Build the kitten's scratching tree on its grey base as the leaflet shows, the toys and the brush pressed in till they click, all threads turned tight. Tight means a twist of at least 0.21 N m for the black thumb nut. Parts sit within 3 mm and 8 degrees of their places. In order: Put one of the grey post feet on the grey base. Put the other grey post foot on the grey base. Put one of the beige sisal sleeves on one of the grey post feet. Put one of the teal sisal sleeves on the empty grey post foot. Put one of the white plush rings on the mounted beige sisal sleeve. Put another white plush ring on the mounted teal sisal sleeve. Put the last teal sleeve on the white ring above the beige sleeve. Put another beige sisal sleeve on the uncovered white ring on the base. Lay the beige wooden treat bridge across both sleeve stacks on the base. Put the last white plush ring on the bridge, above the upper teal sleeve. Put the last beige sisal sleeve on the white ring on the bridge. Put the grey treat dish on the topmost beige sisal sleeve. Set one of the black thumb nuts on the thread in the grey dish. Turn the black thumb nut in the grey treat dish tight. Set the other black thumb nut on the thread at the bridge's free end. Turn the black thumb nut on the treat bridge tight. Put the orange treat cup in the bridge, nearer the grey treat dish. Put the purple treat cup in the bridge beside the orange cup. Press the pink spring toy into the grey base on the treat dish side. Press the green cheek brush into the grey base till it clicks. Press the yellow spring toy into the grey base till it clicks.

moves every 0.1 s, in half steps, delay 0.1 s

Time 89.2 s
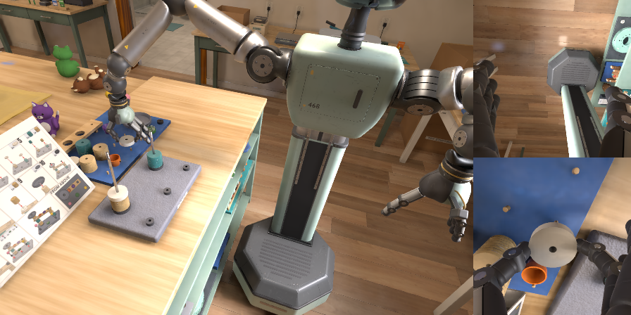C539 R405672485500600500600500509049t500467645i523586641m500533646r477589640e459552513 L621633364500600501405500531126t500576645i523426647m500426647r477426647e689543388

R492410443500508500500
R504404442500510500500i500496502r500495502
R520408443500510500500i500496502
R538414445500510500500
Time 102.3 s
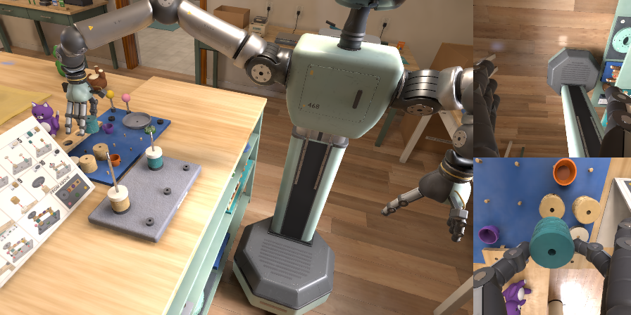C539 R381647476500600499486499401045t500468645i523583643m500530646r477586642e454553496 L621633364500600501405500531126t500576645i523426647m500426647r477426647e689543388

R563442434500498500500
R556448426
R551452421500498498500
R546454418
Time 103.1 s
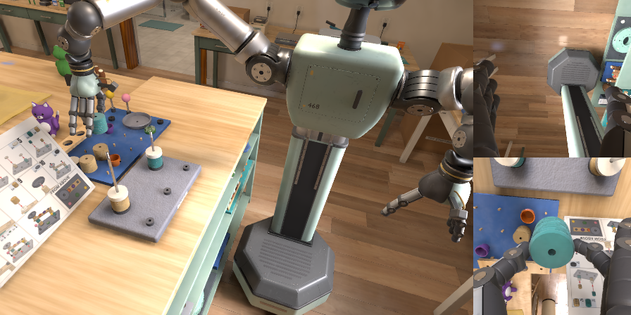C539 R403625443500600500487500401045t500468645i523583643m500530646r477586642e463538490 L621633364500600501405500531126t500576645i523426647m500426647r477426647e689543388

R541458413500498500500
R539462410
R537468414
R531482431
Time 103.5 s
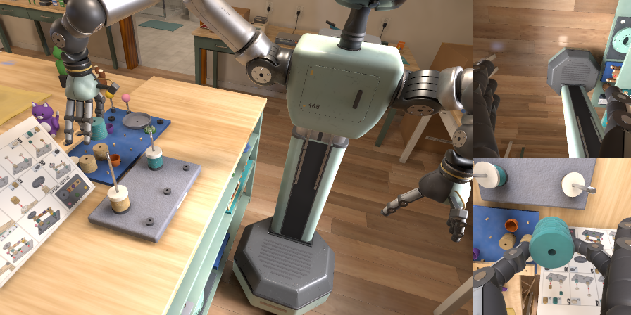C539 R411617423500600501489501401045t500468645i523583643m500530646r477586642e466533477 L621633364500600501405500531126t500576645i523426647m500426647r477426647e689543388

R522494454
R512498480
R505498497
R502496502498500500500
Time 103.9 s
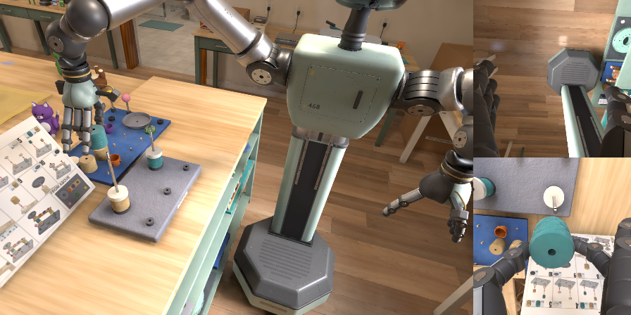C539 R416615412500600501489501401045t500468645i523583643m500530646r477586642e468533469 L621633364500600501405500531126t500576645i523426647m500426647r477426647e689543388

hold
R506498499
R522502494
R533506491
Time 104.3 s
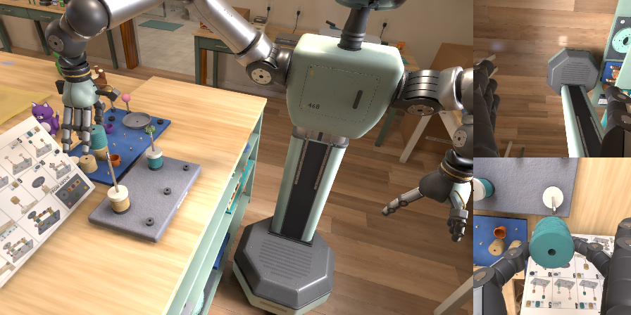C539 R416615412500600500489500401045t500468645i523583643m500530646r477586642e468533470 L621633364500600501405500531126t500576645i523426647m500426647r477426647e689543388

R532510492498500500500
R524514495
R511514498
R504510501
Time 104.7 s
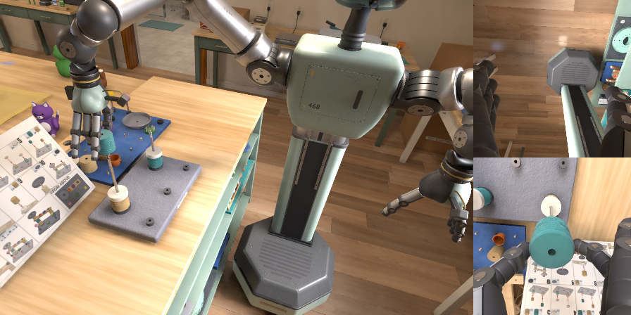C539 R422617409500600499489499401045t500468645i523583643m500530646r477586642e467533472 L621633364500600501405500531126t500576645i523426647m500426647r477426647e689543388

R502510500
R502506502
R502502502
hold
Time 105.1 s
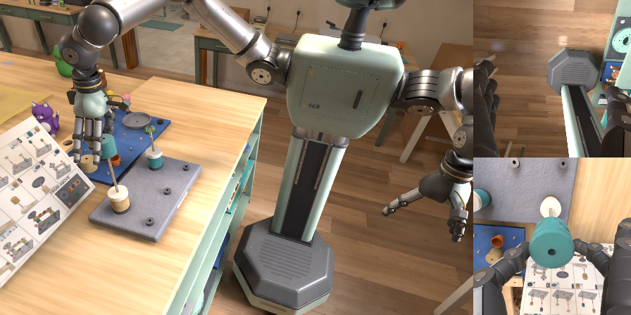C539 R422620409500600499489499401045t500468645i523583643m500530646r477586642e466534472 L621633364500600501405500531126t500576645i523426647m500426647r477426647e689543388

hold
R504520503
R502542502502500502500
R502556502501500506500
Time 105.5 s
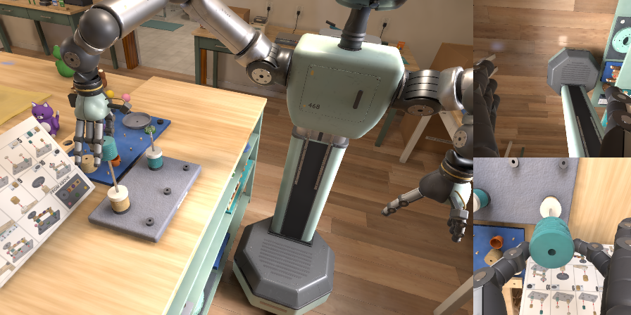C539 R422623409500600499489499401045t500468645i523583643m500530646r477586642e465535473 L621633364500600501405500531126t500576645i523426647m500426647r477426647e689543388

R504562503500500510500
R506552501502500521500
R506536501504500529500
R508530502503500535500
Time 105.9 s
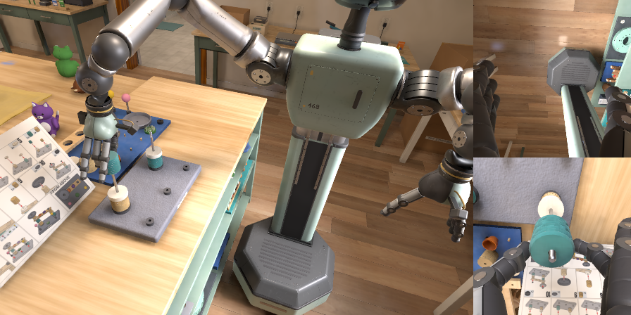C539 R422636409489599501489500401045t500468645i523583643m500530646r477586642e462540474 L621633364500600501405500531126t500576645i523426647m500426647r477426647e689543388

R508532502503500535500
R506532501503500535500
R504534501503500535500
R506534501503500535500e503510458
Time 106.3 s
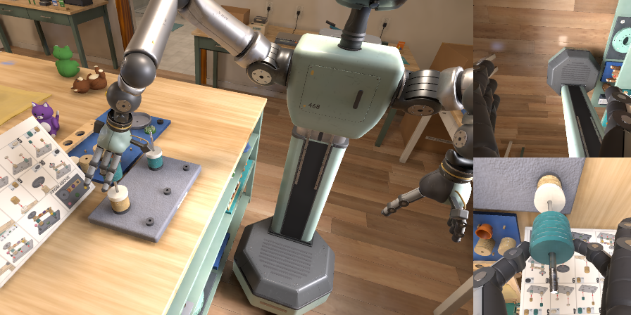C539 R422643409463593504489500401045t500468645i523583643m500530646r477586642e463539472 L621633364500600501405500531126t500576645i523426647m500426647r477426647e689543388

R506534501504500531500e493524458
R504544503502500521500e478544469
R502554502e475546481
R499546504
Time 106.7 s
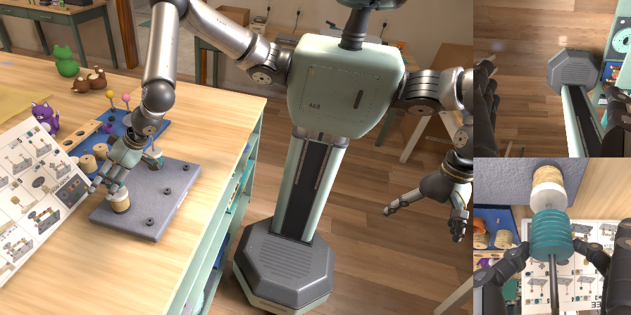C539 R423652409447584505489499401045t500468645i523583643m500530646r477586642e461544464 L621633364500600501405500531126t500576645i523426647m500426647r477426647e689543388

R500530502
R502512502
hold
hold
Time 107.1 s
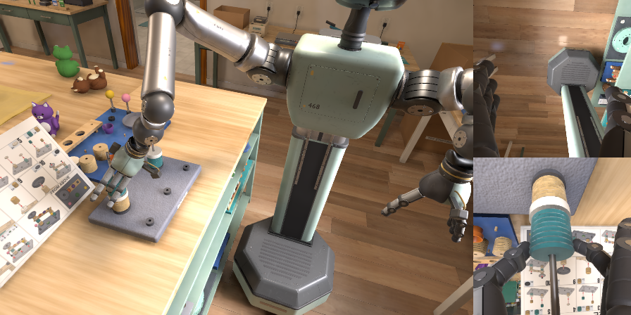C539 R423658409447584505489499401045t500468645i523583643m500530646r477586642e459548462 L621633364500600501405500531126t500576645i523426647m500426647r477426647e689543388

hold
Rt500508499i500504497m500488498r500499500
Rt500503500i500502499m500496500
Rt500499500i500501500m500501500r500501500
hold
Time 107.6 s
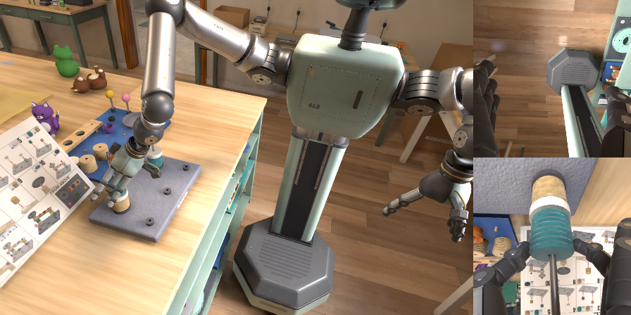C539 R423658409447584505489499401046t500467645i523583644m500531646r477585642e459548462 L621633364500600501405500531126t500576645i523426647m500426647r477426647e689543388

Rt500499500
Rt500499500m500500499
Rt500497500i500503498m500502500r500502498
Rt500492500i500508495m500507500r500506496
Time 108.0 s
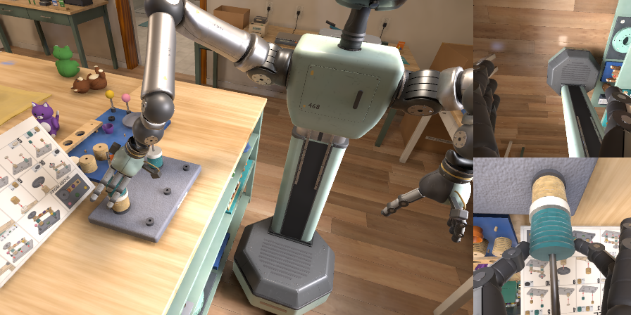C539 R422658409447584505489499401049t500466645i523584643m500533646r477587641e459548462 L621633364500600501405500531126t500576645i523426647m500426647r477426647e689543388

Ri500513491m500507500r500511492
Rt500495500i500513491m500505500
Rt500498500i500509493m500502500
Ri500507494r500504497
